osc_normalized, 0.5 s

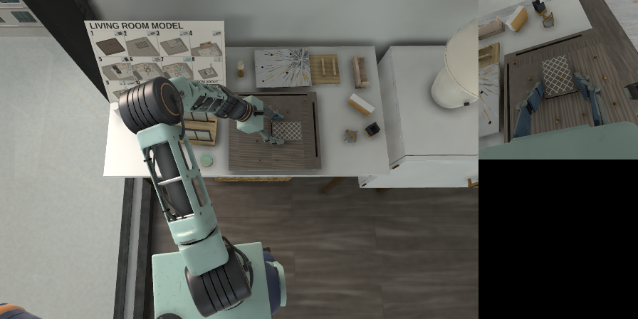R 469 -223 55, -8 -63 -77, -99 12 1, 75. Base. Camera 70 -49 1172, 26 -3 -96, -12 -99 0

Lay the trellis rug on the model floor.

[0.001, 0.000, -0.005, -0.005, -0.004, -0.001, -0.33, 0.000, 0.000, 0.000]
